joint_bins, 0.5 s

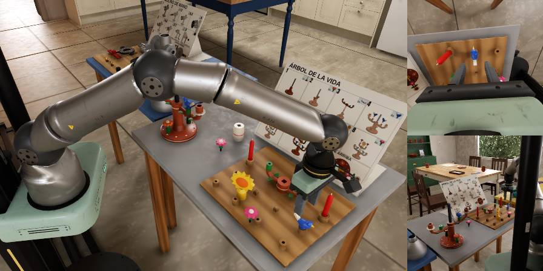R joints 16 52 1 61 -1 67 -135, 684 -176 913, 0 0 -100, -87 -50 0, 44. Torso joints 489. Base. Camera 372 -649 1514, 9 79 -60, 99 -12 -1

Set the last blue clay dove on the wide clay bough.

130 137 128 123 128 124 126 103 128 128 128 128
